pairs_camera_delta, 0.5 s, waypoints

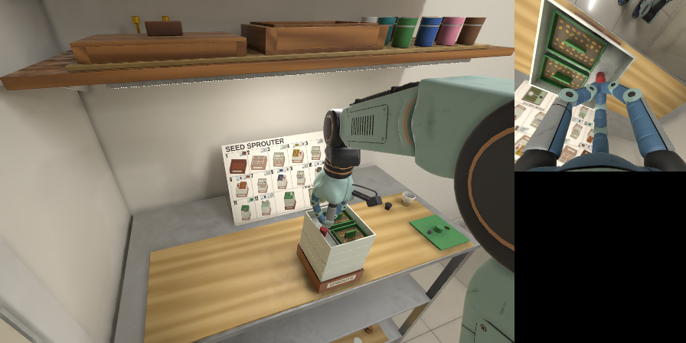R 174 123 596, 1 82 57, -95 18 -25, 0, tips 0 -6 147, 6 4 147, -5 4 147. Base. Head -16 34. Camera 662, 0 -83 -56

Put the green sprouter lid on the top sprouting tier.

position x=+0 y=+0 z=+0 thumb thumb_x=+0 thumb_y=+4 thumb_z=-3 index index_x=-5 index_y=-3 index_z=-3 middle middle_x=+6 middle_y=-3 middle_z=-3 | base forward=+0 left=-13 turn_left=+0.0
